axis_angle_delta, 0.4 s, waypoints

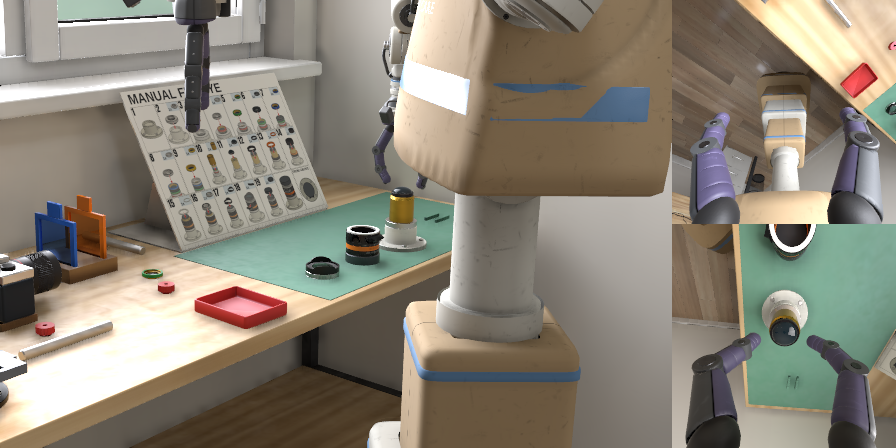R 29 -672 125, 0 1 -100, 81 -59 -1, 54, tips 0 -36 146, 0 35 146. L 347 -13 351, 0 0 -100, 0 -100 0, 126, tips 0 75 146, 0 -74 147. Base. Camera 260 1179 546, -6 -96 -26, -100 5 3

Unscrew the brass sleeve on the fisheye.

right position: 0.0 -0.1 -6.0; rotation: -0.02 0.00 -1.00 28.9; gripper: 5.5; thumb: 0.0 0.0 0.0; index: 0.0 0.0 0.0
left position: 0.0 0.0 0.0
base: 0.0 0.0 0.0
